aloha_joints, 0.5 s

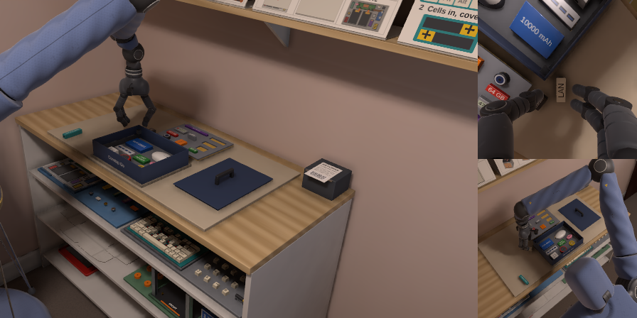R joints 126 11 -121 108 -58 27 46, 685 55 79, -1 0 -100, -75 66 0, 50, tips 0 -37 176, 15 36 178, -15 36 178. Torso joints 498. Base. Camera 12 -1432 782, 55 69 -47, 80 -59 7
[2.203, 0.199, -2.115, 1.885, -1.005, 0.474, 0.798, 0.33, 0.000, -0.037, 0.176, 0.015, 0.036, 0.178, -0.015, 0.036, 0.178, 0.498, 0.000, 0.000, 0.000]

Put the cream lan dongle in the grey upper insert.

[2.195, 0.187, -2.126, 1.896, -0.971, 0.449, 0.749, 0.33, 0.000, -0.037, 0.176, 0.015, 0.036, 0.178, -0.015, 0.036, 0.177, 0.497, 0.000, 0.000, 0.000]
